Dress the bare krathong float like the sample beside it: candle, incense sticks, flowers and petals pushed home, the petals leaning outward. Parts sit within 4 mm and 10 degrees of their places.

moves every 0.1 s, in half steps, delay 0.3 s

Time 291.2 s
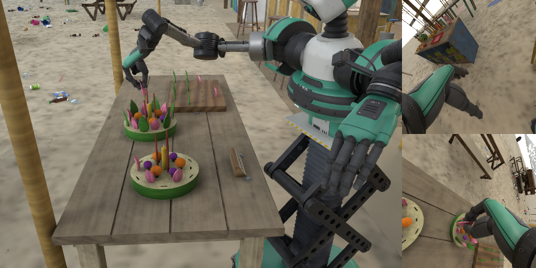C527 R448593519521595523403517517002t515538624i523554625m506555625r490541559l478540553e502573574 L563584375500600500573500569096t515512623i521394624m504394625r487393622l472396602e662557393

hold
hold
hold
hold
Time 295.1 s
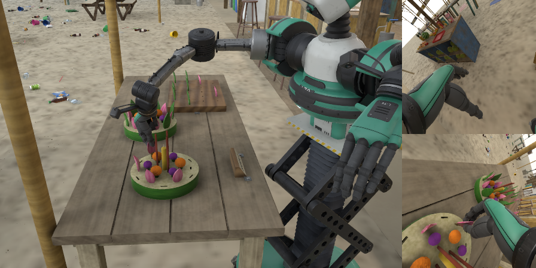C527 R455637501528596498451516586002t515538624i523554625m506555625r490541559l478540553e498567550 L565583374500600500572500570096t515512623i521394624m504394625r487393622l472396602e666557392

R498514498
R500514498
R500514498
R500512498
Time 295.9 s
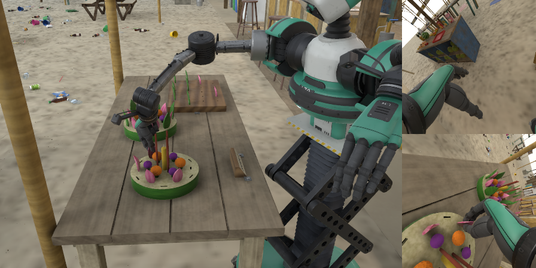C527 R455642501528596498451516585002t515538624i523554625m506555625r490541559l478540553e498569550 L565583374500600500572500570096t515512623i521394624m504394625r487393622l472396602e666557392

hold
R500498500t501503500i500498500m500499500
R500496500t501500500i500500501m500499500
Rt500499500i500501500m500501500
Rt500498499i500502499m500502499
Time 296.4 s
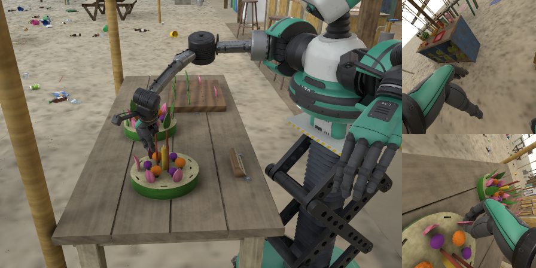C527 R455643501528596498451516585002t514538624i523553625m506555625r490541559l478540553e498569550 L565583374500600500572500570096t515512623i521394624m504394625r487393622l472396602e666557392

Rt500498500i500502499m500503500
Rt500497500i500503500m500503500
Rt500495500i500508500m500505500r500500502l500500502
Rm500505500l501498503
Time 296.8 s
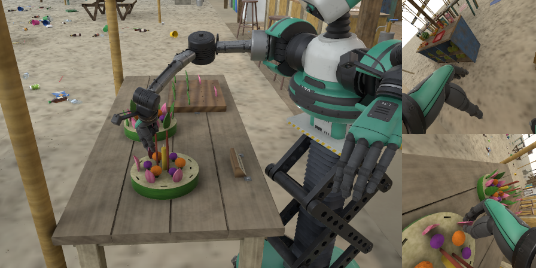C527 R455642501528596498451516585005t514536625i523555626m506556625r490541559l478540553e498569550 L565584374500600500572500570096t515512623i521394624m504394625r487393622l472396602e666557392

Rl501498503
R500492500r500500502l501499503
R498472506
R494446512r500500502
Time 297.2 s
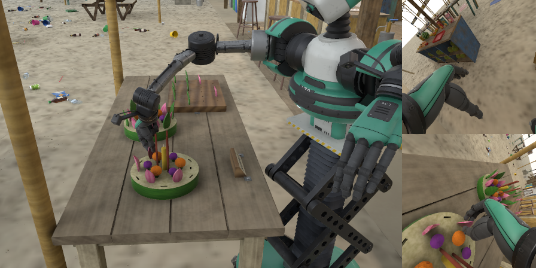C527 R455642501528596498451516585015t514531624i523562625m506562625r490541560l478540555e498569550 L565583374500600500572500570096t515512623i521394624m504394625r487393622l472396602e666557392

R491422522r500500502l500500502e501460522
R489412530500496500500r500500502
R491420534500484500500r500500502
R491434536500470500500
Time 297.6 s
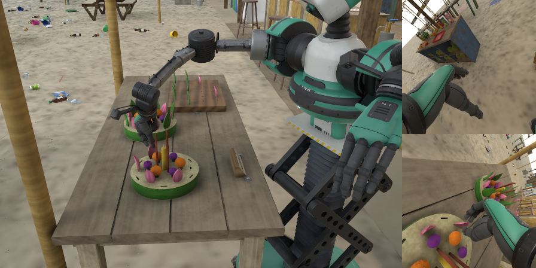C527 R454637502528596498451516585018t514530624i524563625m506563625r490541563l479539558e498567551 L565584374500600500572500570096t515512623i521394624m504394625r487393622l472396602e666557392

R493446536502464498500r500499501
R495456534502462498500t501499500i500501500m500502500r500499501
R497464532500462498500
R497468534500462500500i500501500
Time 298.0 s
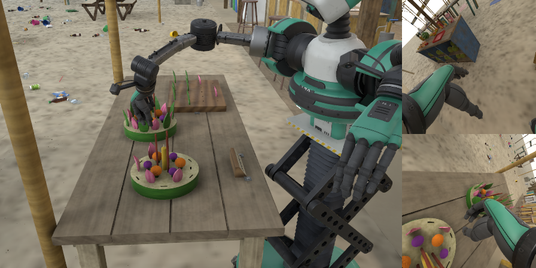C527 R452620509528596501441516579018t514530624i524563625m506563625r490541565l479538559e500559560 L565583374500600500572500570096t515512623i521394624m504394625r487393622l472396602e666557392

R497470534500462500500t500499500e516484545
R497472534500462498500
R497474534500460498500
R497478534502460500500
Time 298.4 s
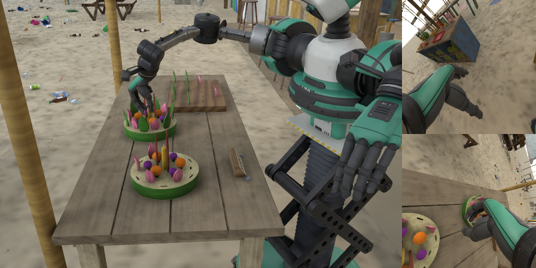C527 R451612517527596509421516560020t515529624i524564625m506565625r490540566l479538559e503556570 L565584374500600500572500570096t515512623i521394624m504394625r487393622l472396602e666557392

R499480532502462500500
R499482528500468500500
R499490516500482500500
R500496506500494500500
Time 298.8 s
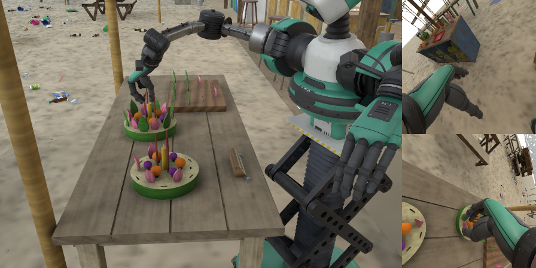C527 R450606524523596517408516534021t515529624i524565625m506565625r490540566l479538559e508554580 L565583374500600500572500570096t515512623i521394624m504394625r487393622l472396602e666557392

R500500500
hold
B500499499
B500494494
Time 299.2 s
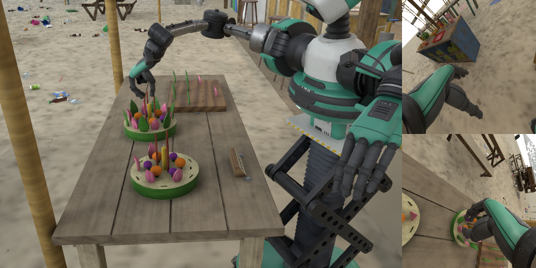C527 R450604528520596521403516520021t515529624i524565625m506565625r490540566l479538559e510555586 L565583374500600500572500570096t515512623i521394624m504394625r487393622l472396602e666557392

B499486484
B499476474
B498467465
B498459457
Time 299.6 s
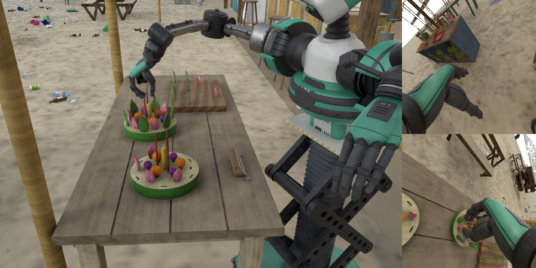C527 R450604529520596521403516521021t515529624i524565625m506565625r490540566l479538559e511555587 L564584374500600500572500569096t515512623i521394624m504394625r487393622l472396602e665557392

B497453449
B496449443
B495445439
B495442437
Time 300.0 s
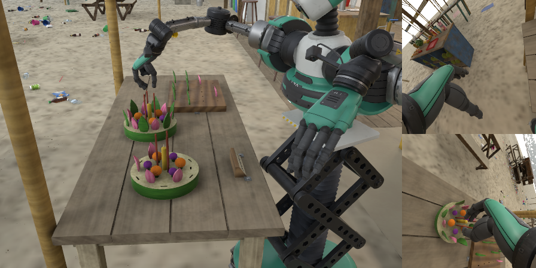C527 R449604557523596519406516530021t515529624i524565625m506565625r490540566l479538559e515555608 L548584391500600500579500562096t515512623i521394624m504394625r487393622l472396602e649557399

B495441436
B495442436
B495444438
B496447442
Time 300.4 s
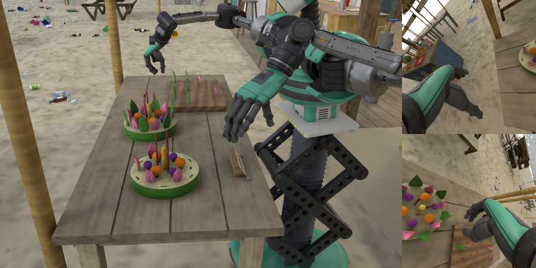C527 R454604605526596514413516546021t515529624i524565625m506565625r490540566l479538559e528555644 L522584425500600500588500547096t515512623i521394624m504394625r487393622l472396602e623557415

B496452448
B497459455
B498466463
B499474471
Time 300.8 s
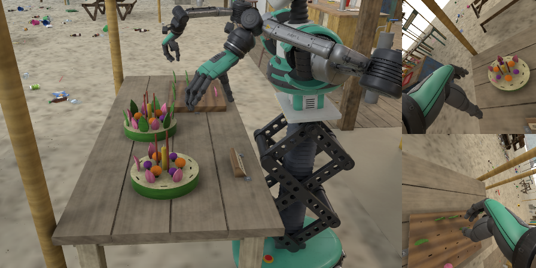C527 R468604655528596509423517561021t515529624i524565625m506565625r490540566l479538559e548555678 L502583465500600500595500530096t515512623i521394624m504394625r487393622l472396602e600557436

B499483481
B500492491
hold
hold
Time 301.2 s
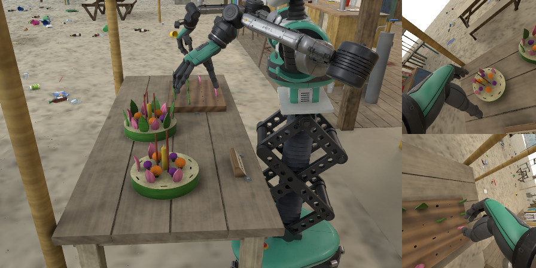C527 R482604684528596506430517570021t515529624i524565625m506565625r490540566l479538559e564555698 L494583492500600499598500519096t515512623i521394624m504394625r487393622l472396602e588557451

hold
hold
hold
R508494512500486500500
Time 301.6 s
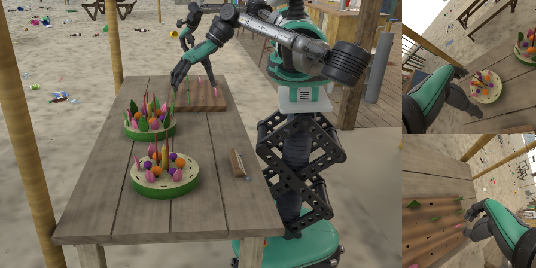C527 R484604687529596506431516571021t515529624i524565625m506565625r490540566l479538559e566555700 L493584494500600500598500517096t515512623i521394624m504394625r487393622l472396602e586557453

R513488520500470500500
R517488525500464500500
R517492527500464498500
R515496529500466498500
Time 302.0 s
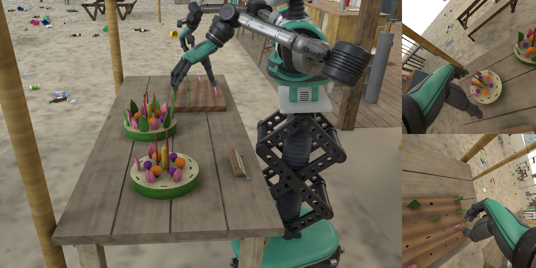C527 R485604688529596507429516568021t515529624i524565625m506565625r490540566l479538559e568555701 L493583495500600500598500517096t515512623i521394624m504394625r487393622l472396602e586557453

R515500529500466500500
R517506527500464500500
R517512527500464498500
R517520527500466498500
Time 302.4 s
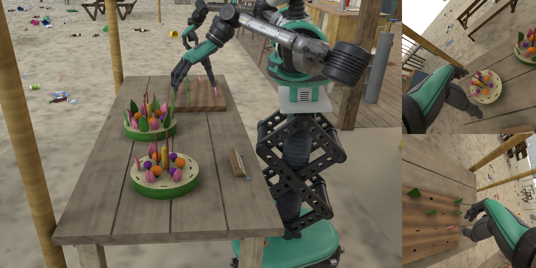C527 R488602694526595514414517547021t515529624i524565625m506565625r490540566l479538559e577557704 L493583495500600500598500517096t515512623i521394624m504394625r487393622l472396602e586557453

R517532527500466500500
R517550527500466500500
R515568525500466500500
R513584518500472500500
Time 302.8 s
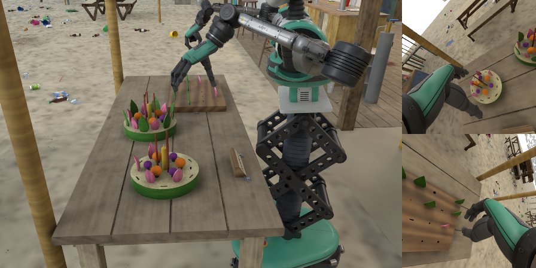C527 R491604700522595521404517523021t515529624i524565625m506565625r490540566l479538559e585561707 L493583495500600500598500517096t515512623i521394624m504394625r487393622l472396602e586557453

R509592514500482500500
R506584508500490500500
R502572504500494500500
R500556500
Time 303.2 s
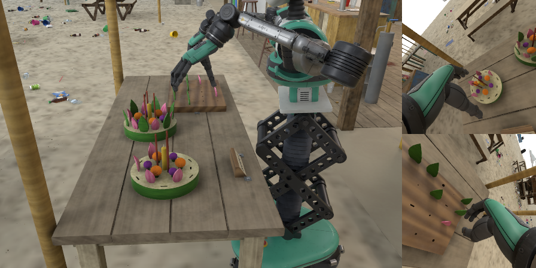C527 R494618705517595526401517500021t515529624i524565625m506565625r490540566l479538559e593565707 L493583495500600500598500517096t515512623i521394624m504394625r487393622l472396602e586557453

R500542500
R500522500
hold
hold
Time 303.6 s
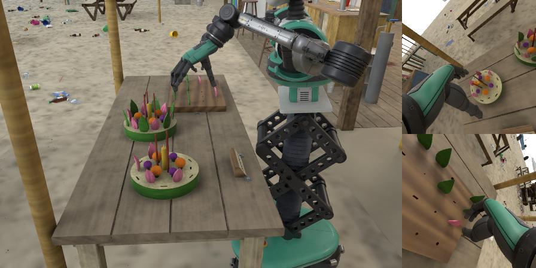C527 R495634706516595527402518495021t515529624i524565625m506565625r490540566l479538559e593568707 L493583495500600500598500517096t515512623i521394624m504394625r487393622l472396602e586557453

hold
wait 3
R500506498
R502514496498500500500
R504524496
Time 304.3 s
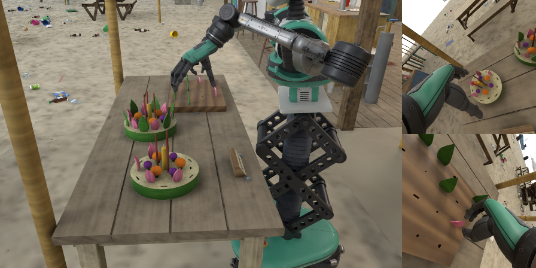C527 R495637706515595527402517495021t515529624i524565625m506565625r490540566l479538559e593568707 L493583495500600500598500517096t515512623i521394624m504394625r487393622l472396602e586557453

R506532498t500503500i500498500m500498500
R508532500t500502500i500499500m500499500
R506524500t500506499i500498500m500498500r500500498l500501498
R504514500t500499500i501500500m501500500r499500500l500501500
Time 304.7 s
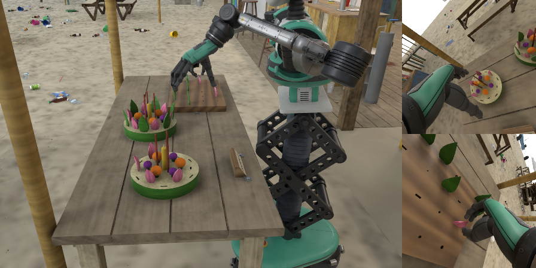C527 R495641706516595526402517495021t515529624i524565625m506565625r490540566l479538559e592568707 L493583495500600500598500517096t515512623i521394624m504394625r487393622l472396602e586557453

Rt500503499i500498499m500498499r500500499
Rt500500501i500498500m500499500r500500501
Rt500502500i499499500
Rt500503499i499499500m500499500r500500498l501500498
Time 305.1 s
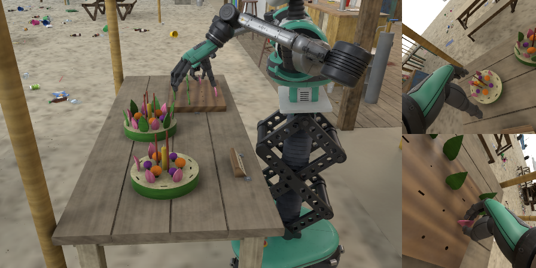C527 R497645706516595526402517495016t515532624i524563625m506564625r490540565l478539559e592569707 L493583495500600500598500517096t515512623i521394624m504394625r487393622l472396602e586557453

Rt500503500i500497500m500497500r500500501l501500500
Rt500503500i501496500m500496500r500500501
Rm500496501
Rt500503500i500496500m500496500l500500501
Ri500496500m500495500
Rt500503500i500496500m500495500
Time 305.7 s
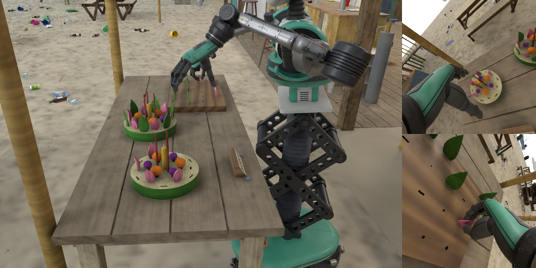C527 R497645706516595526402517495009t515536624i524559625m506560625r490540566l479539559e592569707 L493583495500600500598500517096t515512623i521394624m504394625r487393622l472396602e586557453

Rt500499500i499500500m500499500
Rt500504499i499499499m500499499r500500499l500500499
Rt500506498i499498499r500500497l500500497
Rt500507498i500497499m500498499
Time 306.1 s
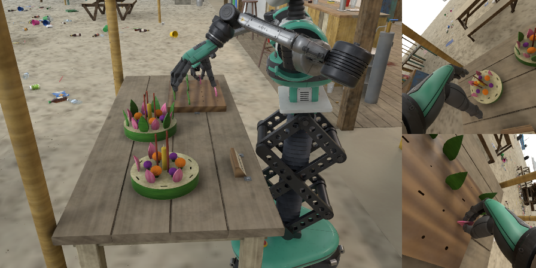C527 R497645706515595526402517495004t515537624i524555626m506556626r490540566l479539560e592569707 L493583495500600500598500517096t515512623i521394624m504394625r487393622l472396602e586557453

Rr500500497l500500497
Rt500505499m500497499r500500497l500500498
Ri499497499r500500497l500501498
R500496500r500501498l500501498
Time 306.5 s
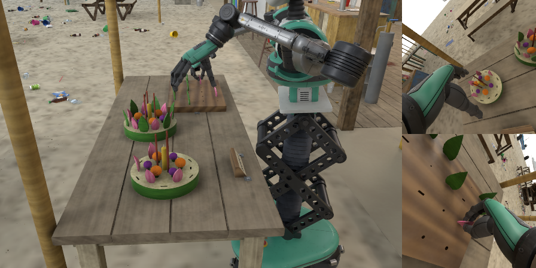C527 R497645706516595526402517495003t515538624i524556625m506556625r490540564l479539557e592569707 L493583495500600500598500517096t515512623i521394624m504394625r487393622l472396602e586557453

R500486500
R500474500
R500462500t501505498r500501499
R502452496500498500500
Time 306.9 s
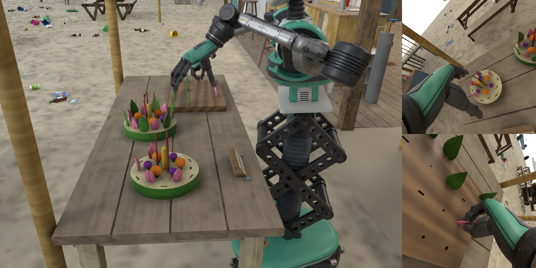C527 R497645706516595526402517495003t515538624i524555625m507556625r490540560l478540555e592569707 L493583495500600500598500517096t515512623i521394624m504394625r487393622l472396602e586557453

R501436486500488500500
R501426476500478500500
R499432466500470500500
R499444460500464500500
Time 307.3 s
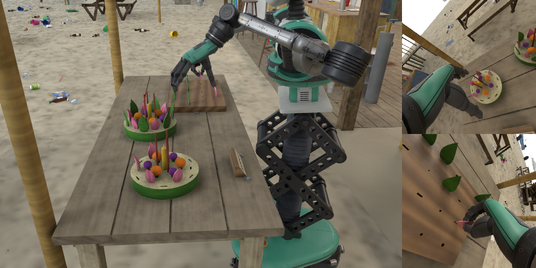C527 R497637706515595526402517495002t515538624i524555625m507556625r490542559l478540554e594568707 L493583495500600500598500517096t515512623i521394624m504394625r487393622l472396602e586557453

R500458458500462498500
R499468460500462498500
R500474458500462500500
R502476458500462500500
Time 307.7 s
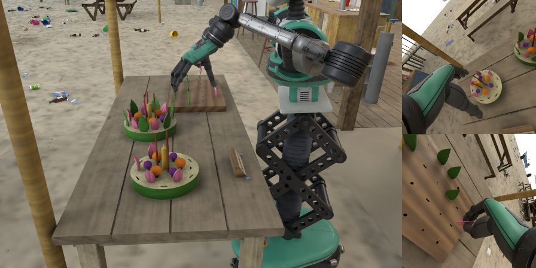C527 R496623699509595529405517474002t516538624i524555625m507555625r490542559l478540554e597567707 L493583495500600500598500517096t515512623i521394624m504394625r487393622l472396602e586557453

R502478458500462500500
R502482458498462498500
R499484460498462498500e488488500 Le502500500
R499484460500462500500
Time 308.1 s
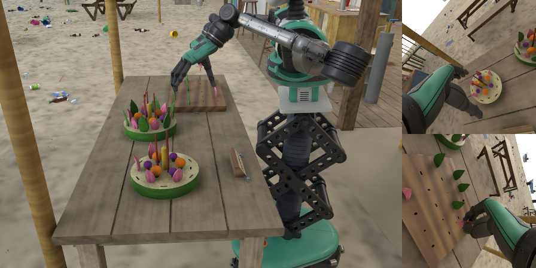C527 R496617690501595531416517449002t516538624i524555625m507555625r490542559l478540554e596567707 L493583495500600500598500517096t515512623i521394624m504394625r487393622l472396602e586557453

R499484460500462500500
R501490460500462498500
R499490460500462500500
R499490460498462500500
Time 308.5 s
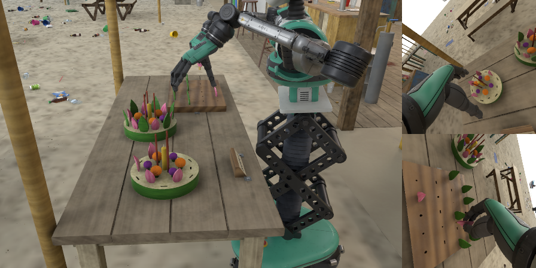C527 R495613681492595530433517427002t516538624i524555625m507555625r490542559l478540554e594565707 L493583495500600500598500517096t515512623i521394624m504394625r487393622l472396602e586557453

R501490460498462500500
R501490462500464500500
R499494476500478500500
hold
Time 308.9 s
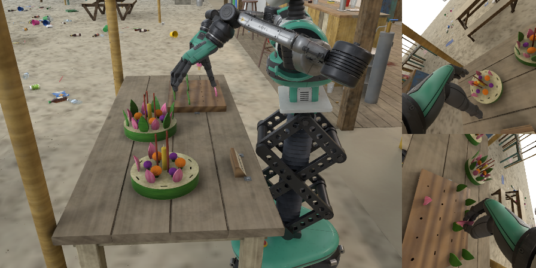C527 R495611672484595527456517412002t516538624i524555625m507555625r490542559l478540554e589563707 L493583495500600500598500517096t515512623i521394624m504394625r487393622l472396602e586557453

hold
hold
hold
B500501501
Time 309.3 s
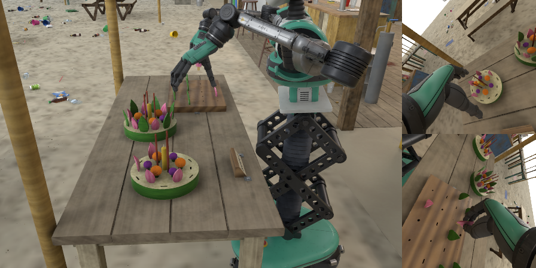C527 R494610667480595523472517406002t516538624i524555625m507555625r490542559l478540554e586563707 L493584494500600500598500517096t515512623i521394624m504394625r487393622l472396602e586557453

B500505505
B500513513
B500522523
B500531533
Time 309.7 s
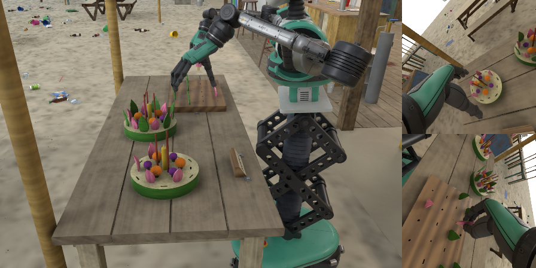C527 R494610667480595523472517406002t516538624i524555625m507555625r490542559l478540554e586563707 L493583494500600500598500518096t515512623i521394624m504394625r487393622l472396602e586557453

Rt500504499i500498500m499497498 B500539542
B499546549
B499551554
B498555558
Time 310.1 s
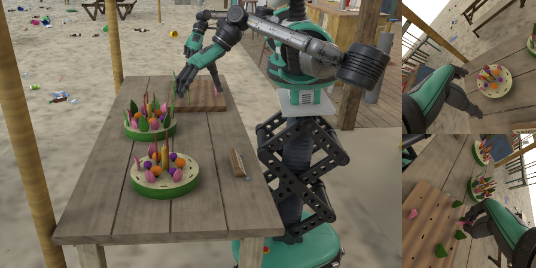C527 R486610649478595521479517404002t516538624i524555625m507555625r490542559l478540554e577563698 L498583477500600499597500525096t515512623i521394624m504394625r487393622l472396602e592557444

B498558561
B498559563
B498558563
B498556561
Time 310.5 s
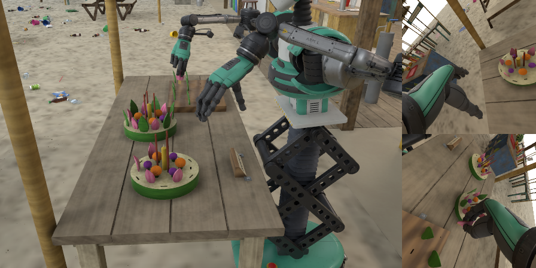C527 R473610607475595518495517402002t515538624i524555626m506555625r490542559l478540554e556563672 L513583440500600500591500541096t515512623i521394624m504394625r487393622l472396602e611557424

B499553556
B499548551
B499542545
B499535537
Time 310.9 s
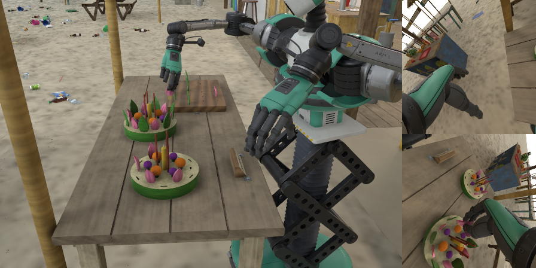C527 R467610559472595513514517402002t515538624i524555626m506555625r490542559l478540554e536563638 L537584402500600500582500557096t515512623i521394624m504394625r487393622l472396602e636557405

B500526528
B500517519
Ri499498499m500499500 B500508509
hold
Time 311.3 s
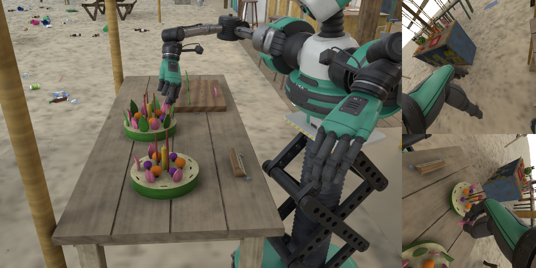C527 R469610527470595510525518405002t515538624i524555626m506555625r490542559l478540554e526563611 L558584379500600500575500567096t515512623i521394624m504394625r487393622l472396602e657557394

hold
hold
Rt500505499i500497499m500497499
hold
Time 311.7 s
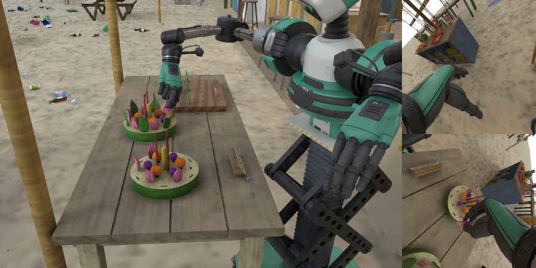C527 R469610521470595509528517406003t515538624i524555626m506555625r490542559l478540554e525563604 L562584375500600500573500568096t515512623i521394624m504394625r487393622l472396602e663557392

hold
hold
hold
R509496486500484500500
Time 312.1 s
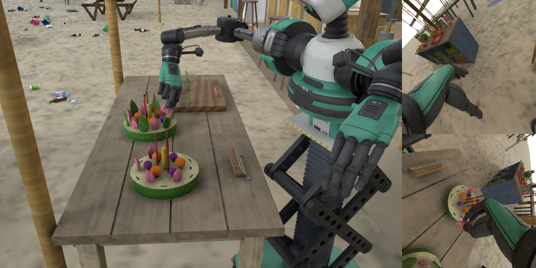C527 R469610521470595509528517405002t515538624i524555625m506555625r490542559l478540554e525563604 L562584375500600500573500568096t515512623i521394624m504394625r487393622l472396602e663557392

R519494469500468500500
R521492461500462500500
R521492463500462500500
R521494465500460500500
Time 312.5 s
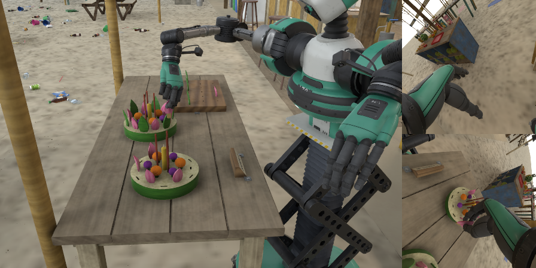C527 R471610519470595506535517408002t515538624i524555625m506555625r490542559l478540554e524563604 L562583376500600500573500568096t515512623i521394624m504394625r487393622l472396602e663557392

R519496465500460500500
R519498465500462500500
R521500465500462500500
R521500465500462500500e475490467
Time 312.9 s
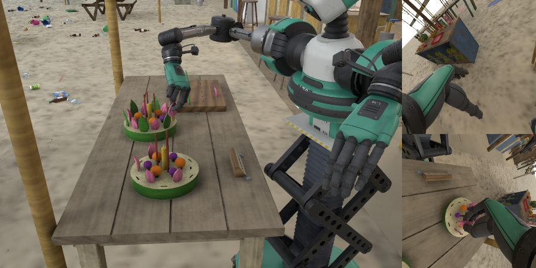C527 R475608511469595497560517422002t515538624i524555625m506555625r490542559l478540554e519561599 L562583376500600500573500568096t515512623i521394624m504394625r487393622l472396602e663557392

R521502465500462498500
R519504467500462500500
R519508467500462500500
R519512467500462500500
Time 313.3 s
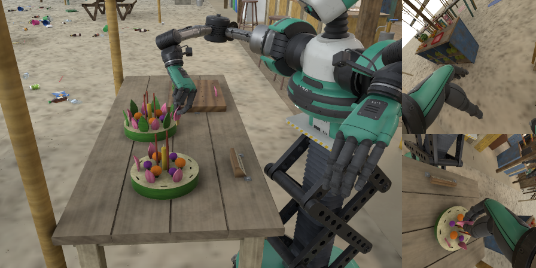C527 R479608503471595489579518442002t515538624i524555625m506555625r490542559l478540554e513560592 L562584376500600500573500568096t515512623i521394624m504394625r487393622l472396602e663557392

R519514465500462500500
R519520465500462500500
R519530467500462500500e480500455
R519544467500462500500
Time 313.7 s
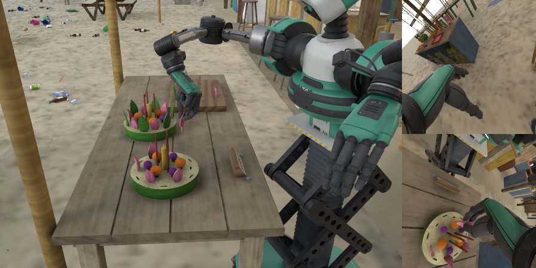C527 R484610495475595481592518466002t515538624i524555625m506555625r490542559l478540554e508560584 L562583376500600500573500568096t515512623i521394624m504394625r487393622l472396602e663557392

R517558467500464500500
R515572475500472500500
R509572484500482500500
R504560492
